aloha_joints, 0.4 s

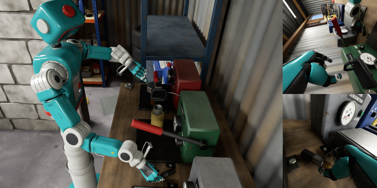R joints 26 20 6 65 6 -40 65, 457 -302 26, 54 31 -79, 49 -87 0, 17, tips 10 12 82, 10 49 83, 4 29 49, -7 26 44, -14 26 39. L joints 73 28 -59 119 37 -62 -6, 390 -31 285, 76 -6 -64, -16 94 -29, 19, tips 10 -11 82, 10 -51 83, 4 -28 49, -7 -27 43, -14 -26 39. Torso joints 439. Camera 399 -758 720, -3 82 -57, 100 4 1
[1.266, 0.496, -1.034, 2.079, 0.640, -1.085, -0.096, 0.30, 0.010, -0.011, 0.082, 0.010, -0.051, 0.083, 0.004, -0.028, 0.049, -0.007, -0.027, 0.043, -0.014, -0.026, 0.039, 0.455, 0.342, 0.103, 1.130, 0.112, -0.700, 1.126, 0.27, 0.010, 0.012, 0.082, 0.010, 0.049, 0.083, 0.004, 0.029, 0.049, -0.007, 0.026, 0.044, -0.014, 0.026, 0.039, 0.439]

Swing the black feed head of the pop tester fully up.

[1.324, 0.453, -1.090, 2.037, 0.670, -1.114, -0.188, 0.33, 0.010, -0.009, 0.082, 0.009, -0.053, 0.083, 0.004, -0.028, 0.049, -0.007, -0.026, 0.044, -0.014, -0.025, 0.039, 0.455, 0.342, 0.103, 1.131, 0.113, -0.700, 1.126, 0.28, 0.010, 0.012, 0.082, 0.010, 0.050, 0.083, 0.004, 0.029, 0.049, -0.007, 0.026, 0.044, -0.014, 0.025, 0.039, 0.439]
